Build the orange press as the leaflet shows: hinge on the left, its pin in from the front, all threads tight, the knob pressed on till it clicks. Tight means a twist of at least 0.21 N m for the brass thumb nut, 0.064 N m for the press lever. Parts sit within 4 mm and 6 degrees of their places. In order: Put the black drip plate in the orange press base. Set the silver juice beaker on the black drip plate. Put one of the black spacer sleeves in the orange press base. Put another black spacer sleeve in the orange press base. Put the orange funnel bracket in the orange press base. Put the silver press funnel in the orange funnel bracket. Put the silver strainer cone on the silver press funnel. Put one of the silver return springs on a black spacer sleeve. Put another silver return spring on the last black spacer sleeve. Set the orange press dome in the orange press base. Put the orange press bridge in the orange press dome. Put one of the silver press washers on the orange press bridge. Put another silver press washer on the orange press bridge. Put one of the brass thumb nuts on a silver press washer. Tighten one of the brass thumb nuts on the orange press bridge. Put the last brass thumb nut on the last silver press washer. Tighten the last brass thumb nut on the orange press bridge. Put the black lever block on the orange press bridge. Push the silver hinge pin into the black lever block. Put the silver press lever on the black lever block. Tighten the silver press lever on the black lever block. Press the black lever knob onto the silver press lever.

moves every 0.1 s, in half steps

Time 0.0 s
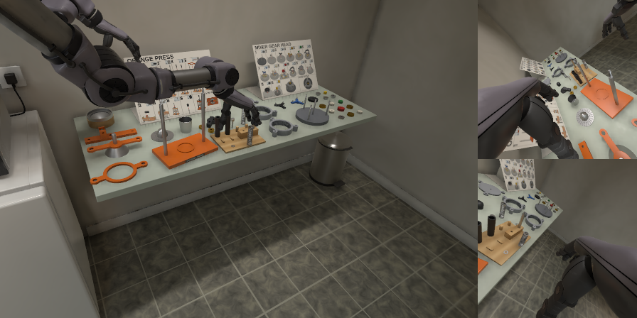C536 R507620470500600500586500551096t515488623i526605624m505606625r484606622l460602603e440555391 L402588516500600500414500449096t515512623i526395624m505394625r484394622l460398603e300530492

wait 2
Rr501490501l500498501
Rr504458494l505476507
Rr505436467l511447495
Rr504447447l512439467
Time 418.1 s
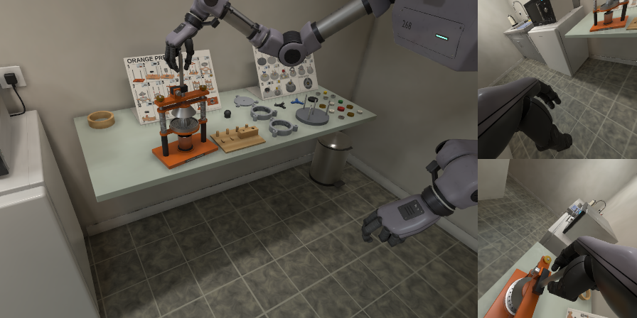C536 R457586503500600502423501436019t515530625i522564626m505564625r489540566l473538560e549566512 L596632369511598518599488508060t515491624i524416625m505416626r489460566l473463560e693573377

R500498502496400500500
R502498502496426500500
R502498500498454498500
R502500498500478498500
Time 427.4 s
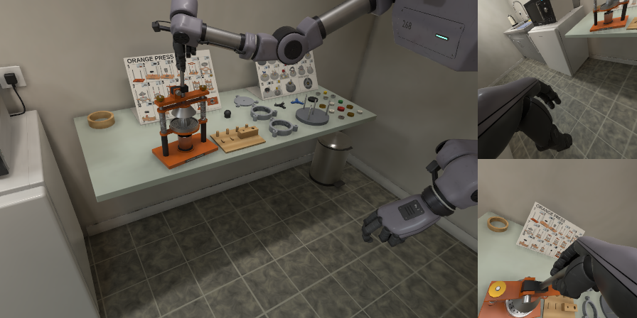C536 R457586503500600500488500599004t511536624i521553624m505557626r488543555l472540551e541557480 L596632369511598518599488508060t515491624i524416625m505416626r489460566l473463560e693573377

R500498502500550500500
R502498502500520498500t508526488i499495498m500483491
Rt495515494i499491497m500492496
R500498496500500500500t495516493i499489496m500493496
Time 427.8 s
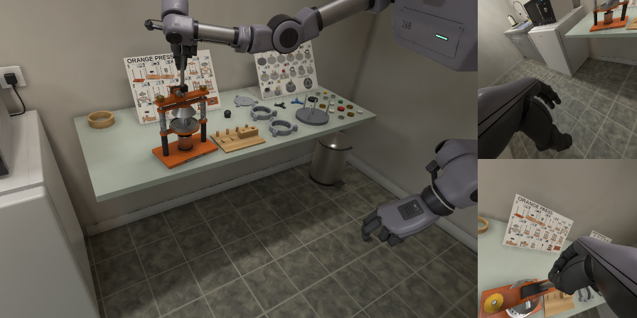C536 R457586504500600500504500600000t522545621i521555625m505550623r488543555l472540551e537549479 L596632369511598518599488508060t515491624i524416625m505416626r489460566l473463560e693573377

Rt496516492
R500500496t498516492m500492495
Rt497509495i499493497m500497497r500499502l500499502
R500500496498496500500t495496500i500502499m500506500r500499505l500499504
Rt494486503i501508501m500512502r500497508l501497506
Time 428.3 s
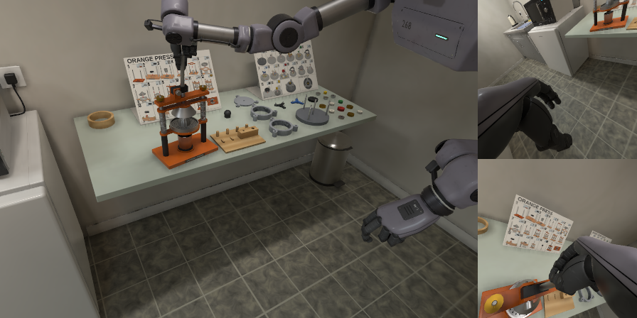C536 R457586504500600501503499600000t521545621i521555624m505552623r488543557l472539553e537549479 L596632369511598518599488508060t515491624i524416625m505416626r489460566l473463560e693573377

R502500496500496500500t494484503i501508501m500513502r500499506l501498506
R504500496500496500500t494483503m500509502r500499505l500499505
Rt493485502i500503500m500503500r500499504
R502504496498496498500t493488502
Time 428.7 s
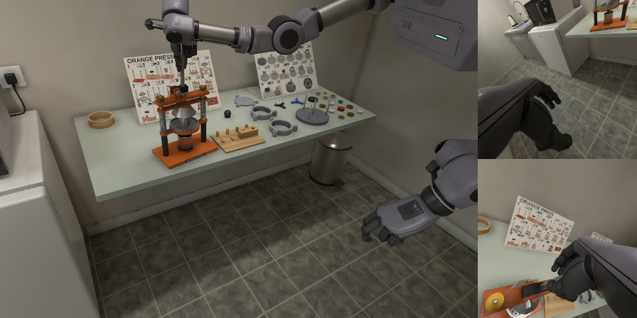C536 R457586503500600500501500600021t515528624i522563625m505564625r489541565l473538559e538550479 L596632369511598518599488508060t515491624i524416625m505416626r489460566l473463560e693573377

R500502498500494500500t498498501
Rt501504500
R500502500500496500500t502506499
hold
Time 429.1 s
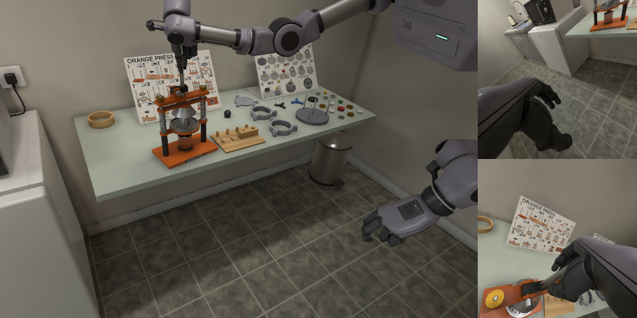C536 R457586503500600500498500600021t514528625i522564625m505564625r489540566l473538559e538551479 L596632369511598518599487508060t515491624i524416625m505416626r489460566l473463560e693573377

R500500500500490500500
R500500498500458500500t501501500
R500500498500422500500
R502502500500406500500
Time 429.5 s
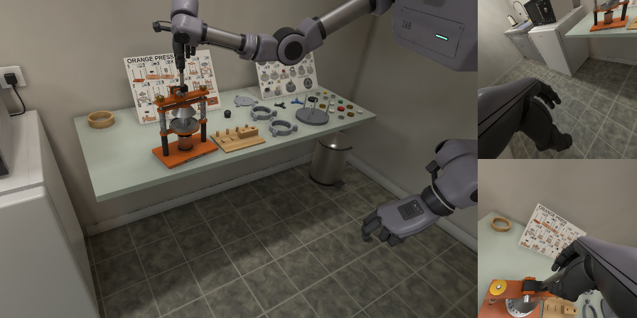C536 R457586503500600500469500595019t515530624i522564625m505564625r489540566l473538559e543560481 L596632369511598518599487508060t515491624i524416625m505416626r489460566l473463560e693573377

R500500500500400500500
R500500500500400500500
R500500502500402500500
R500500500498402500500
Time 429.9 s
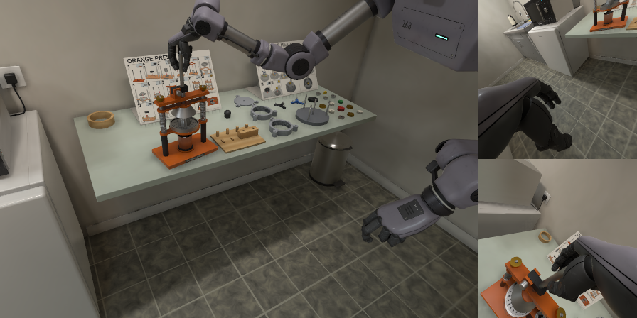C536 R457586503500600501413500549019t515530624i522564625m505564625r489540566l473538559e552572490 L596632369511598518599487508060t515491624i524416625m505416626r489460566l473463560e693573377

R500498500498406500500
R502498500498428500500
R502500500498456500500
R500502498498478500500
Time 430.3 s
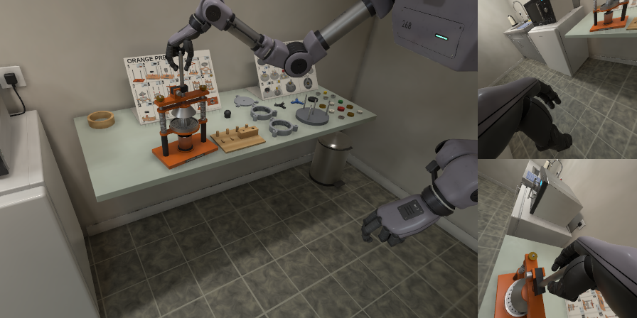C536 R457586503500600501400500497019t515530624i522564625m505564625r489540566l473538559e554573501 L596632369511598518599488508060t515491624i524416625m505416626r489460566l473463560e693573377

hold
R500500500
hold
Rt500501500i500499500m500499500
Rt500505500i500496500m500496500
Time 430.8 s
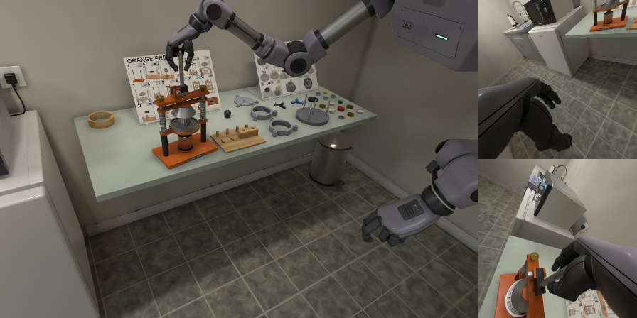C536 R457586503500600500400500495018t515530624i522563625m505563625r489540566l473538559e554573502 L596632369511598518599488508060t515491624i524416625m505416626r489460566l473463560e693573377

R500500500500502500500
Rt500505500i500495500m500496500
R500500500500502500500t500499500i500495500m500496500
R500500500500504500500t500499500i500495500m500496500
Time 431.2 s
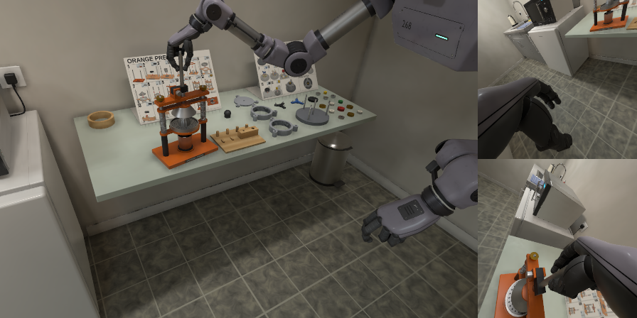C536 R457586503500600500400500496010t515533625i521558626m505558625r489540566l473538559e554573502 L596632369511598518599488508060t515491624i524416625m505416626r489460566l473463560e693573377

Ri500499500m500496501
R500502500500502500500m500496501
R500502500500510500500i500501500m500495500
R500502500500544500500t501506499i500497499m500498499
